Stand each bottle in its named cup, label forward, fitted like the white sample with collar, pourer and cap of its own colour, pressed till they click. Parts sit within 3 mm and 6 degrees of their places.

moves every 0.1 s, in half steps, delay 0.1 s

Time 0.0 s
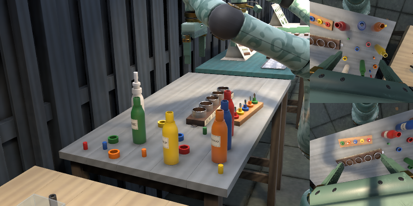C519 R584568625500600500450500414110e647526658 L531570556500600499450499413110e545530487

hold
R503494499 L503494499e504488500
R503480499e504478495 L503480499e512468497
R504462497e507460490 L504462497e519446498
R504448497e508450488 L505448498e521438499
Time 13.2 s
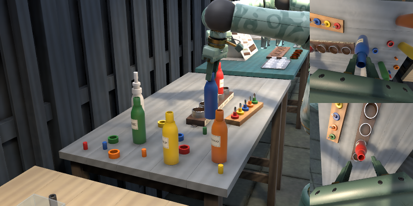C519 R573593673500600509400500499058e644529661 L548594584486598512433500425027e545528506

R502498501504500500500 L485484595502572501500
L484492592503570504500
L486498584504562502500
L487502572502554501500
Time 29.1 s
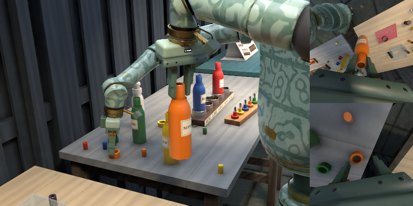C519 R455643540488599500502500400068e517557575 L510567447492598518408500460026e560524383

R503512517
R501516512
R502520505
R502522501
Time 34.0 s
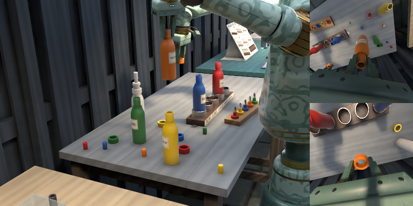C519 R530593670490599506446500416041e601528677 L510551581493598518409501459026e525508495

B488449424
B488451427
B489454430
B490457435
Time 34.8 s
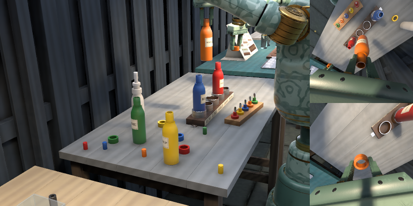C519 R608593726493599509418499443041e679528707 L556551651500598519400500497026e538508568

B496480470
B497485478
L495498496500500500500 B498490486
hold
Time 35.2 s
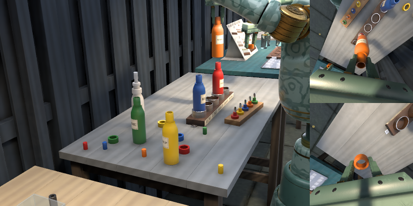C519 R627593734494599510414499449041e698528709 L569551663501598519400500505026e545508584

hold
hold
hold
hold
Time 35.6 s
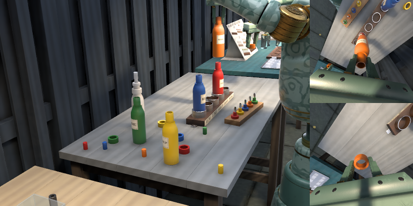C519 R628593734494599510413500450041e700528709 L570551664501598519400500505026e546508586

hold
L505498504500496500500
L507498512500492500500
L515500529500484500500
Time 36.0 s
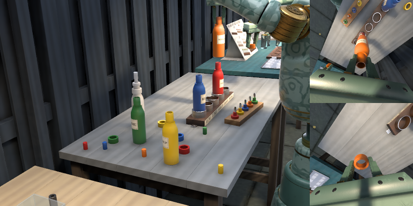C519 R628593734494599510413500450041e700528709 L570551665501598519400500503026e546507586

L525500545500476500500
L532502558500468500500
L536502564502464501500
L535504566502464501500
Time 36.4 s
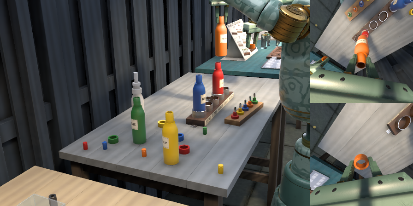C519 R628593734494599510413500450041e700528709 L575552675497598518401500485026e553506594

L536508564500464500500
L530528557500468500500
L526552548502474501500
L517578533502482501500
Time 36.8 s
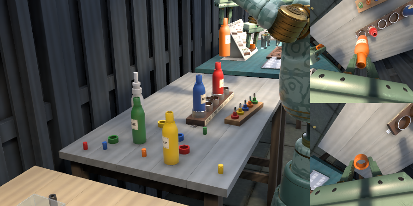C519 R628593734494599510413500450041e700528709 L582557688493598517408500461026e566506607

L511596519500488500500
L508604511500492500500
L505604507500492500500
L506596505
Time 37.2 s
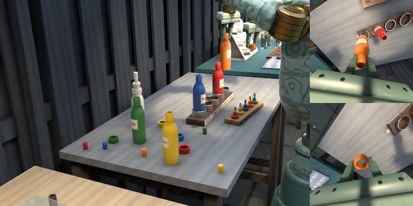C519 R628593734494599510413500450041e700528709 L584577692490598517411500453026e568516614

L505586504498496499500e504542515
L504562502
L502538501500498500500
L501516498
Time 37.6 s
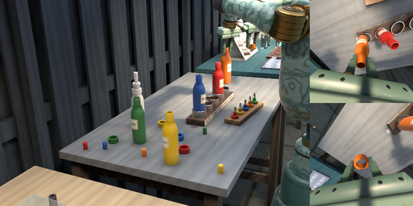C519 R628593734494599510413500450041e700528709 L584593694490598516413500451026e568525617

hold
hold
hold
L494500508
L488506516500502500500
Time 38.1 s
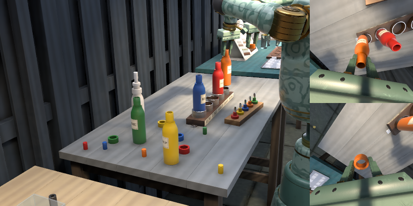C519 R628593734494599510413500450041e700528709 L584595694490598516413500451026e568526617

L489510513
L496512503
L499512497
L501516498
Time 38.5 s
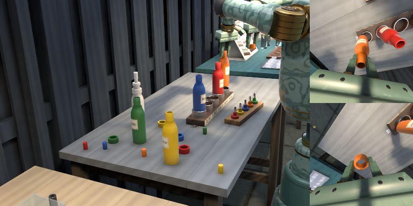C519 R628593734494599510413500450041e700528709 L582597696491598516412500452026e569529618

L501522498
L501532498
L500540500
L500550500
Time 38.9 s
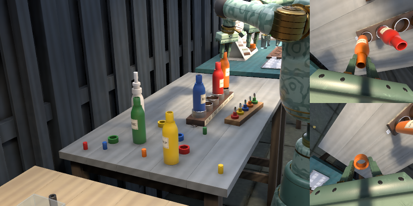C519 R629592733494599510413500450041e700528709 L583598696490598517413499451027e569530619

L500556500
L498556499497500496500
L498554499
R496502505 L496502505500500500500
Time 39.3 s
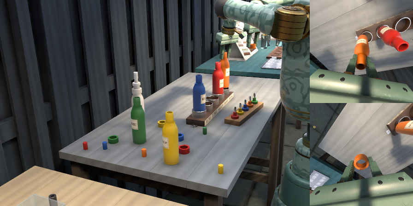C519 R629592733494599510413500450041e700528709 L583599696489598518413499451026e569530619

hold
hold
hold
hold
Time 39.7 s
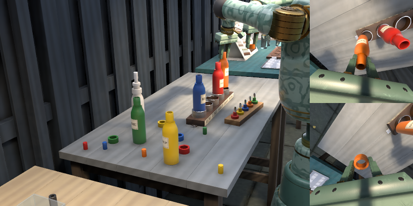C519 R628593734494599510413500450041e700528709 L582599697489598518413499451026e569530619

L501492498501500498500
L501482498
L501476489501500498500
R504498497 L498478477
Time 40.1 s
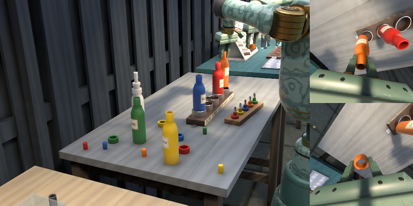C519 R628593734494599510413500450041e700528709 L582598697490598518413500451027e568530618

L495484469
L494492471
L498498481
hold
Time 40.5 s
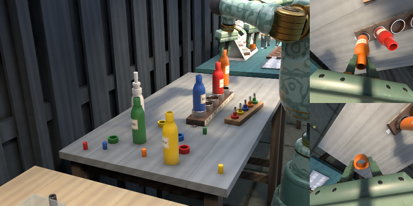C519 R628593734494599510413500450041e700528709 L581595691490598519413500451027e564526614

L501496498
hold
L499498497
L496504498500498500500
L495512497500494500500
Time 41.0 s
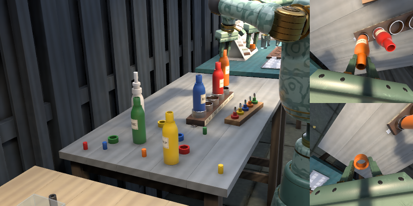C519 R628593734494599510413500450041e700528709 L581596690490598519413500451027e563526614

L497518496
L499522497
L501526498
L501528498
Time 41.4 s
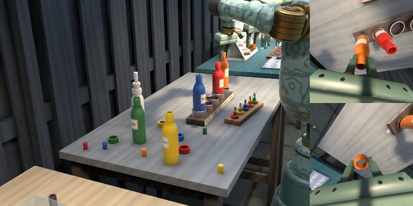C519 R628593734494599510413500450041e700528709 L580599690489598518414500449027e563528614

L501526498
L501520498
L501514498
L501510498
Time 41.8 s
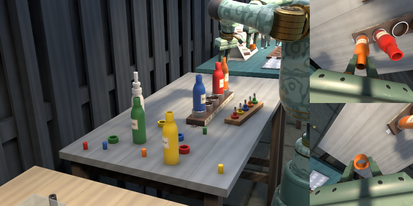C519 R628593734494599510413500450041e700528709 L580605690489598518414500449027e563531615

L501506498
hold
hold
L500500500500500500531
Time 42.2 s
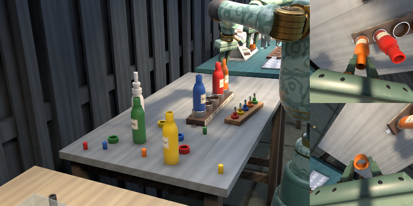C519 R628593734494599510413500450041e700528709 L580607690489598518414500449027e563532615

hold
L501502498
hold
R499498497 L501494498
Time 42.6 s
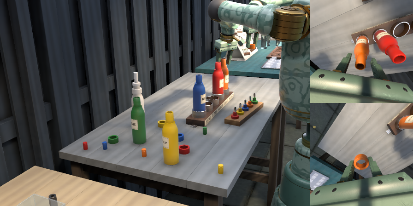C519 R628593734494599510413500450041e700528709 L580607690489598518414500449058e563532615

R495498496 L501482498
R491498491500498500500 L501464498
R487498485 L501442498
R481498480500496500500 L503436486500496500500e499450488
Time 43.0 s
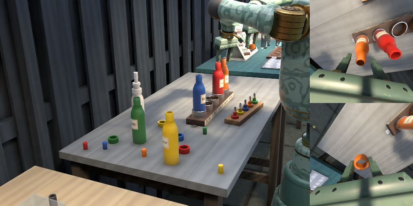C519 R627593733494599510414500449041e700528709 L580602690489598518414500449058e563530614

R476498475 L507448468500492500500
R470496470500496500500 L509468440498484499500
R462496464500494500500 L509486413498476499500
R457496461500492500500 L503500397498472499500
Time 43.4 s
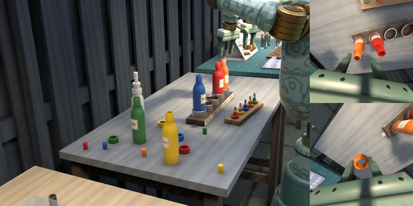C519 R621593727494599510415500447041e696527709 L582593681488598517419500442058e560520610

R454496458502492501500 L497512387496470498500
R452496457502492501500 L488522387496470498500
R453496455500494500500 L479528388496470498500
R455496456500494500500 L471530390497470496500
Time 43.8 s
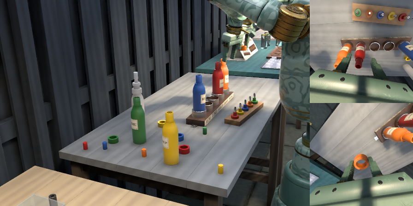C519 R610592718493599510419500442041e685526707 L580596656485598513435500424058e551510596

R452496457499492502500 L464530391497468496500
R452496457499492502500 L458532395498468499500
R453496455500492500500 L454530398498470499500
R455496456500492500500 L450530398496470498500e450530416
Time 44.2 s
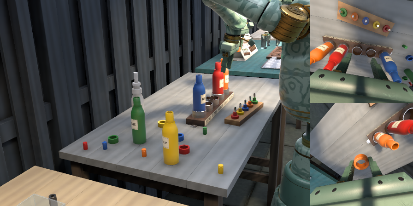C519 R600591709493599509422500437041e675526705 L572603634484598510453501412058e543509581

R452496457500492500500 L444530399496470498500e442558400
R452498457500494500500 L441532402498468499500e445572389
R452498457500494500500 L440532404498468499500e457576379
R458498459501494503500 L439532406498470499500e472582371
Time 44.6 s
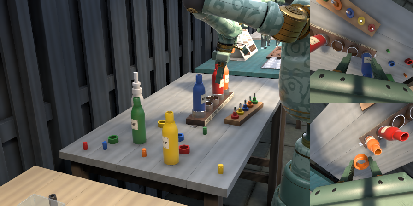C519 R591591701493599509425500434041e668526702 L562608616484599506471501404058e534518564

R461500461501494503500e482504491 L437532405498470499500e489578363
R467502468500494500500e466502483 L435532406498468499500e506570365
R473504473500494500500 L435532406500468500500e524562369
R482508482 L436536407497470501500e533556378
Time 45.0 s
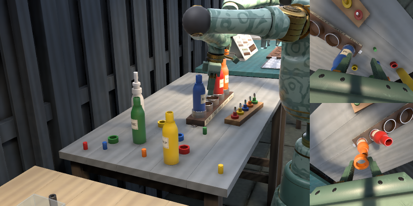C519 R583591693492599509428500431041e660526698 L549615597485599502493501400058e531534536

R489506490 L437540409497470501500e540544395
R495504496 L437544409498470499500e545530408
L439544410500470500500
L442544409500472500500
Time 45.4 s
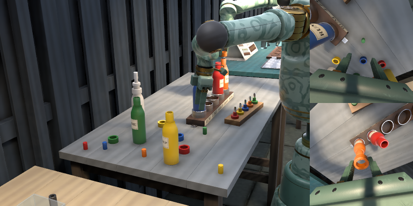C519 R581593691491599509428500430041e657527697 L535625575486599498517500401058e542544509

L444544410500472500500
L446544409500472500500
R500500500 L447544407500470500500
L454544413500472500500
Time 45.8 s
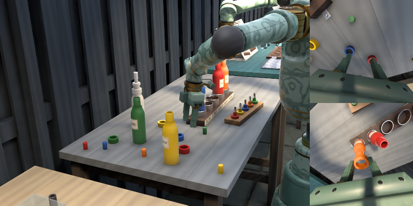C519 R581593691491599509428500430041e657527697 L525633559487599496534500406058e549545500

L461544421500476500500
L471540441500482500500
L483534467500490500500
L494522486500496500500
